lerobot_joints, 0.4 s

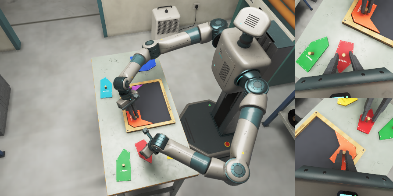R joints 79 4 -73 60 -88 89 -66, 672 100 41, -20 32 -93, 86 51 0, 13. L joints 78 57 -81 99 -92 69 -13, 660 309 28, 22 -29 -93, -80 -59 0, 44. Torso joints 630. Base. Camera 758 757 1231, -13 -54 -83, -97 22 1
{"right_j1.pos": 78.5, "right_j2.pos": 3.7, "right_j3.pos": -73.3, "right_j4.pos": 59.9, "right_j5.pos": -87.6, "right_j6.pos": 88.9, "right_j7.pos": -66.4, "right_grip.pos": 10, "left_j1.pos": 78.4, "left_j2.pos": 57.1, "left_j3.pos": -81.5, "left_j4.pos": 99.2, "left_j5.pos": -92.1, "left_j6.pos": 68.8, "left_j7.pos": -12.7, "left_grip.pos": 34, "t1.pos": 630.1, "forward.pos": 0.0, "left.pos": 0.0, "turn_left.pos": 0.0}

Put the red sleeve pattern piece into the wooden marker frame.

{"right_j1.pos": 78.2, "right_j2.pos": 3.4, "right_j3.pos": -73.4, "right_j4.pos": 59.4, "right_j5.pos": -87.8, "right_j6.pos": 88.6, "right_j7.pos": -66.8, "right_grip.pos": 0, "left_j1.pos": 78.0, "left_j2.pos": 57.0, "left_j3.pos": -81.6, "left_j4.pos": 99.1, "left_j5.pos": -92.4, "left_j6.pos": 68.4, "left_j7.pos": -12.8, "left_grip.pos": 34, "t1.pos": 630.2, "forward.pos": 0.0, "left.pos": 0.1, "turn_left.pos": 0.0}
